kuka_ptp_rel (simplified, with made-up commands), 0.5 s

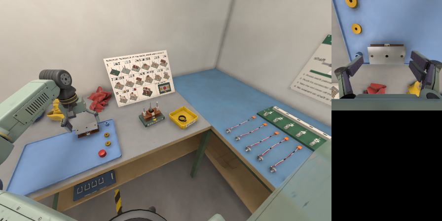R joints -50 99 85 83 81 97 151, 796 81 861, -1 0 -100, 9 100 0, 112. Torso joints 580. Base. Camera 229 -44 1318, 65 -39 -65, -52 -86 0

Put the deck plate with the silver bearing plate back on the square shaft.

PTP_REL {A1 -0.06, A2 -1.03, A3 0.86, A4 0.41, A5 0.89, A6 -0.99, A7 -0.12}
